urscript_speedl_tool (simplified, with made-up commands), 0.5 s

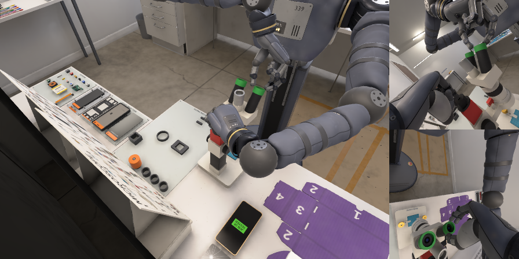R 171 426 535, -35 86 -37, 94 32 -13, 30, tips 15 23 124, 24 67 126, 6 68 126, -10 41 61, -22 40 55. L 46 489 444, -25 82 52, 22 57 -79, 0, tips 21 -44 80, 17 -48 125, 6 -44 74, -10 -40 66, -22 -39 60. Base. Camera 754, -4 75 66, 100 5 0

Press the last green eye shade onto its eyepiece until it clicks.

right: speedl(in_tool([-0.001, 0.005, -0.005, 0.00, 0.00, 0.00]), a=5)
right: rq_move(218)
right: set_thumb([0.000, 0.012, -0.001])
right: set_index([0.000, -0.005, 0.000])
right: set_middle([0.000, -0.011, -0.001])
right: set_ring([0.001, 0.000, 0.000])
right: set_little([0.001, 0.000, 0.000])
left: speedl(in_tool([0.000, 0.000, 0.000, 0.00, 0.00, 0.00]), a=5)
left: rq_move(255)
left: set_thumb([0.000, 0.000, 0.000])
left: set_index([0.000, 0.000, 0.000])
left: set_middle([0.000, 0.000, 0.000])
left: set_ring([0.000, 0.000, 0.000])
left: set_little([0.000, 0.000, 0.000])
set_base([0.000, 0.000, 0.000])
